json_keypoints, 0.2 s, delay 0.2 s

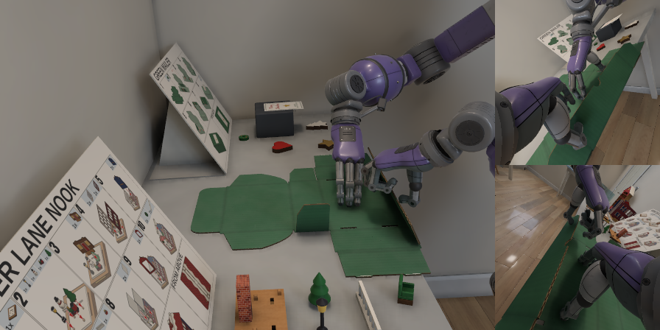R 506 -58 795, 2 2 -100, 14 99 3, 96, tips 15 -11 123, 21 106 124, 5 105 125, -13 107 122. L 463 54 827, 16 -11 -98, -80 57 -19, 26, tips 14 -19 106, 16 -76 108, 6 -44 74, -10 -40 66. Base. Camera 707 864 1273, 2 -92 -40, -100 1 -7
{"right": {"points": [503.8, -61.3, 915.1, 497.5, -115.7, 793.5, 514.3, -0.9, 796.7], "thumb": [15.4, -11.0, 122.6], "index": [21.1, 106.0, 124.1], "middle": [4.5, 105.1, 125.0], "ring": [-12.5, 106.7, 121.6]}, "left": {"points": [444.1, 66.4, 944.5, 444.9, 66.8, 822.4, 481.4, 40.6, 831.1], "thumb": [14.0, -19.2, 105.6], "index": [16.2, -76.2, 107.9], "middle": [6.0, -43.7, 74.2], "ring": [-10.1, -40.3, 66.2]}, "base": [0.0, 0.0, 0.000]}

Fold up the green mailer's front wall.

{"right": {"points": [502.3, -61.0, 904.4, 495.2, -113.2, 784.3, 509.9, -8.5, 784.5], "thumb": [15.0, -7.4, 122.8], "index": [21.1, 105.6, 124.2], "middle": [6.0, 96.8, 127.1], "ring": [-12.6, 106.7, 121.6]}, "left": {"points": [399.2, 79.9, 936.2, 404.8, 75.1, 814.2, 435.7, 41.7, 826.0], "thumb": [15.0, -17.2, 105.9], "middle": [6.0, -43.7, 73.5], "ring": [-10.1, -40.3, 66.3]}, "base": [-0.1, 0.0, 0.000]}
